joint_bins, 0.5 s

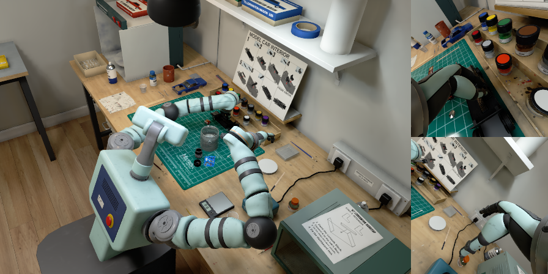R joints 146 84 -75 118 109 -94 93, 562 -160 1064, 33 7 -94, 94 10 34, 81, tips 13 -10 103, 18 89 104, 3 90 105. L joints 105 49 -59 55 94 -126 167, 768 299 811, 30 -14 -94, 4 -99 16, 0, tips 14 -35 105, 20 -47 105, 5 -47 105. Torso joints 54. Base. Camera -112 -786 1889, 43 62 -66, 84 -54 3

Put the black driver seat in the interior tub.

128 129 128 129 128 128 129 255 128 128 128 128 128 128 128 128 128 131 128 129 127 131 123 129 0 128 128 128 128 128 128 128 128 128 128 128 128 128
